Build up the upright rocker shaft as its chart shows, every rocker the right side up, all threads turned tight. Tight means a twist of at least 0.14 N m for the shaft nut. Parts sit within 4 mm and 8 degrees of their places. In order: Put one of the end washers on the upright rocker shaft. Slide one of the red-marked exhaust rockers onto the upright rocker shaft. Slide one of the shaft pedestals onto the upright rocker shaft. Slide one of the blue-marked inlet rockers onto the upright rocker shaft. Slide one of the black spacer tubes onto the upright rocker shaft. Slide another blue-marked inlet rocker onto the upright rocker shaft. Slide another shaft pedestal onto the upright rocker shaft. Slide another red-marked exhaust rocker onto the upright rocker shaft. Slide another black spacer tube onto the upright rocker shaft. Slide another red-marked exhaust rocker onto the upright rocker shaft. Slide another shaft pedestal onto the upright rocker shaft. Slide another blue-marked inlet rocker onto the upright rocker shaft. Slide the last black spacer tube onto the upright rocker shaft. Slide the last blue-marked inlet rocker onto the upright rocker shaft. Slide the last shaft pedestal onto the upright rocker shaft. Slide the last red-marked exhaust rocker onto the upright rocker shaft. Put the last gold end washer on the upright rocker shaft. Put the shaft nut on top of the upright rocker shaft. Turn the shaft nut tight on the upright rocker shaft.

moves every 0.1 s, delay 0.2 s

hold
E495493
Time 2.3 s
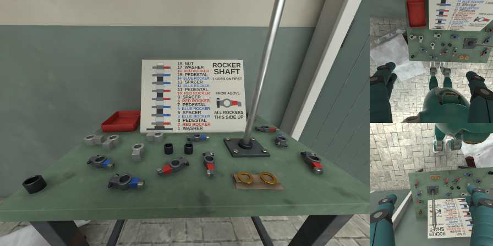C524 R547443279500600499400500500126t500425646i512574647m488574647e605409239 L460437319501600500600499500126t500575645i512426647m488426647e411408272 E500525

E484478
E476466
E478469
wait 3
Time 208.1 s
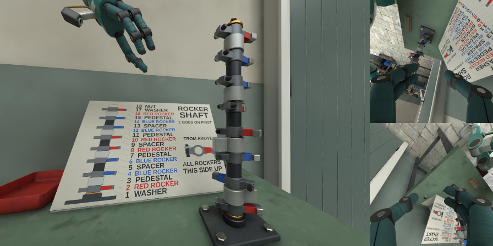C500 R596498298460588527444500417048t500467645i512532646m488532646e638494227 L475466318561579507463520591048t500533646i512468646m488468646e386456278 E490500

R499475500e500486512 L500474500e504480501
R499478500e500486509 L500477500e504480500
R500482500e499487506 L500482500e502484499
R500480500e499486506 L500481500e502482499
R500479500e499484506 L500480501e503480498
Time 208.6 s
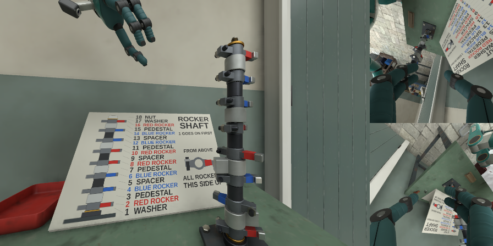C500 R596496297460587528443500418048t500467645i512532646m488532646e638498232 L475463317561579508463519591048t500533646i512468646m488468646e388457277 E490500

R500483500e499487505 L500484501e502483498
R500491501e497493503 L500493501499500500500e501490498
R500498501499500500500e498499502 L500499501
Re499501502 L500502501
hold
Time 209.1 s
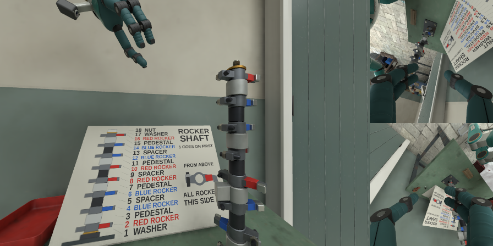C500 R596499296460587528443500418048t500467645i512532646m488532646e637504233 L475467315561579508463520591048t500533646i512468646m488468646e389461274 E490500

R500498500
hold
B500500503
R500500500 B500500512
B500500527
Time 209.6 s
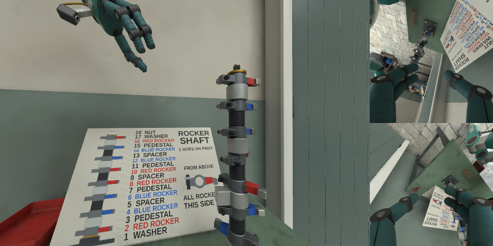C500 R596500296460588527443500418048t500467645i512532646m488532646e637504234 L475468316561579507463520591048t500533646i512468646m488468646e389462274 E490500

B500500542
B500500553
B500500562
B500500568
B500500571
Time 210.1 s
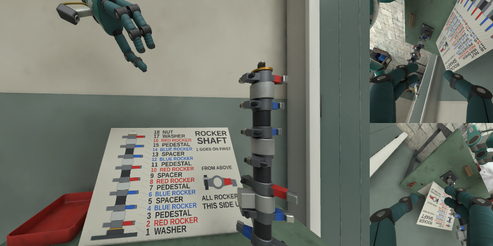C500 R596500296460588527443500417048t500467645i512532646m488532646e637504237 L475468316561579507463520591048t500533646i512468646m488468646e387462272 E490500

B500500570
B500500566
B500500558
B500500548
B500500535
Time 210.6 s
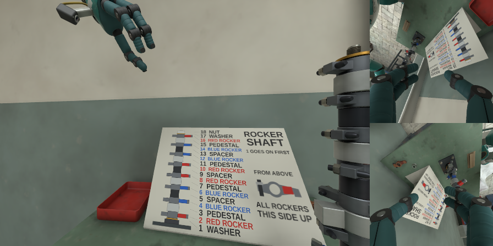C500 R596500296460588527444500417048t500467645i512532646m488532646e637504236 L475468316561579508463520591048t500533646i512468646m488468646e388462272 E490500

B500500521
hold
hold
B500500500 E499500
E487506
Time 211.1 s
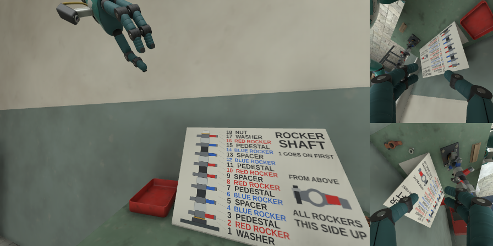C500 R596500296460588527443500418048t500467645i512532646m488532646e637504233 L475468316561579507463520591048t500533646i512468646m488468646e389462275 E490500

E461519
E429536
E402549
E392553
E402548
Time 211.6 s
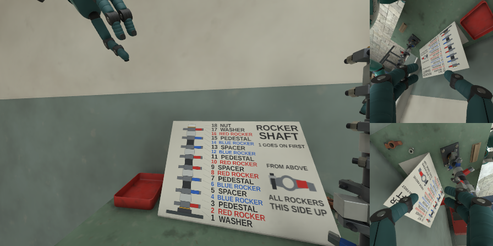C505 R581498312456588519460500408048t500467645i512532646m488532646e634502259 L459465309559579519447520582048t500533646i512468646m488468646e382459252 E479505

E431534
hold
hold
hold
hold
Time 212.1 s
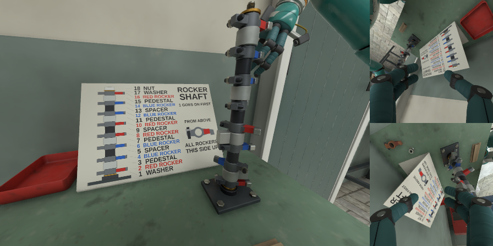C517 R539492337452588499501500400048t500467645i512532646m488532646e609497310 L429460284546579541418520553048t500533646i512468646m488468646e381454201 E455517

hold
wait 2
B497498500
B489492500
B478484500
B467477500
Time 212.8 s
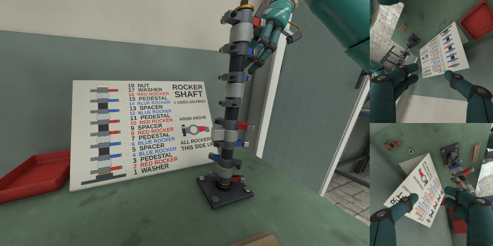C517 R538492338452588499502500400048t500467645i512532646m488532646e609497311 L428461284546579542417520553048t500533646i512468646m488468646e383454200 E454517

B460472501
B457469501
B457469500
B460471500
B466475500
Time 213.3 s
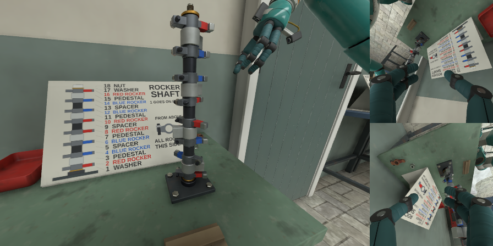C517 R538492338452588499502500400048t500467645i512532646m488532646e608497311 L428460284545579542417520553048t500533646i512468646m488468646e382454200 E454517

B474482500
B485489500
hold
hold
hold
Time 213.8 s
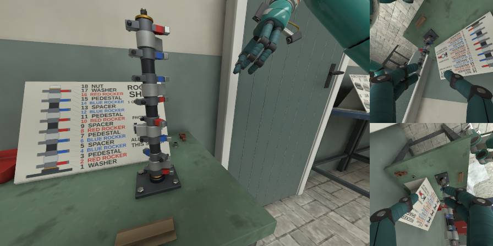C517 R538492338452588499502500400048t500467645i512532646m488532646e607497311 L428460284545579542417520553048t500533646i512468646m488468646e381454200 E454517

hold
hold
hold
hold
hold
